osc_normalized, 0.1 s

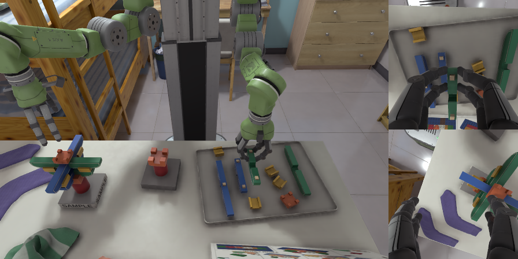R 448 -456 226, 0 0 -100, 92 39 0, 126, tips 18 -74 147, 18 74 147, -18 74 147, -18 -74 147. L 514 156 105, 0 0 -100, 9 100 0, 13, tips 18 12 146, 18 -16 146, -18 -16 146, -18 13 146. Base. Camera 1000 -44 688, -73 3 -69, 6 100 -3

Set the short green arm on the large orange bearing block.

[0.000, 0.000, 0.000, 0.000, 0.000, 0.000, -1.00, 0.000, 0.000, 0.000, 0.000, 0.000, 0.000, 0.000, 0.000, 0.000, 0.000, 0.000, 0.000, -0.002, -0.054, 0.022, 0.003, -0.001, -0.112, 1.00, 0.000, 0.000, 0.000, 0.000, 0.000, 0.000, 0.000, 0.000, 0.000, 0.000, 0.000, 0.000, 0.000, 0.000, 0.000]
